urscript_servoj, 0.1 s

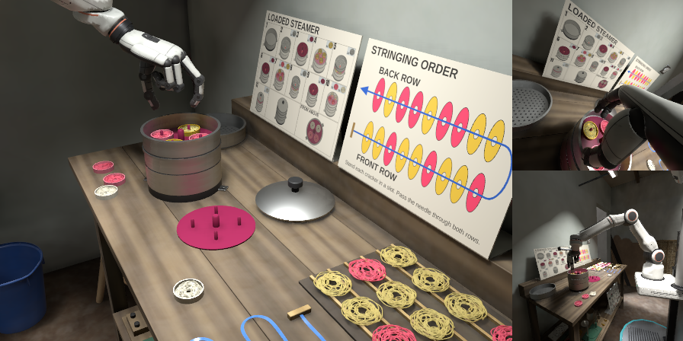R joints -25 30 87 -70 69 81, 730 143 207, 9 -9 -99, 66 -74 13, 86, tips 21 16 177, 33 124 178, 9 121 178, -14 57 94, -30 55 84. Torso joints 527. Base. Camera 97 -898 613, 59 67 -45, 75 -66 -1
servoj([-0.4314, 0.5288, 1.5174, -1.2231, 1.2059, 1.4053])
rq_move(95)
set_thumb([0.021, 0.016, 0.177])
set_index([0.033, 0.124, 0.178])
set_middle([0.009, 0.121, 0.178])
set_ring([-0.014, 0.057, 0.094])
set_little([-0.030, 0.055, 0.084])
set_torso([0.527])
set_base([0.000, 0.000, 0.0000])

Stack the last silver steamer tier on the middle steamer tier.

servoj([-0.4789, 0.6291, 1.4058, -1.2847, 1.1851, 1.4296])
rq_move(131)
set_thumb([0.021, 0.025, 0.177])
set_index([0.033, 0.111, 0.178])
set_middle([0.009, 0.109, 0.178])
set_little([-0.029, 0.055, 0.084])
set_base([0.000, 0.000, 0.0002])
